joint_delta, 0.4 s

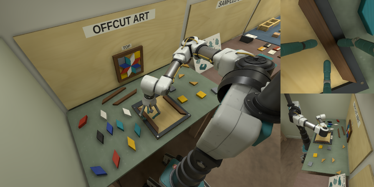R joints 78 38 -103 136 67 -83 84, 372 -51 47, 1 0 -100, 96 28 1, 45, tips 0 -29 199, 25 14 200, -25 14 199. Torso joints 433. Base. Camera 68 331 788, 48 -49 -73, -75 -66 -5

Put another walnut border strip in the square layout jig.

R536499550401584495455503t500498500i501500500m499501500 B500500500
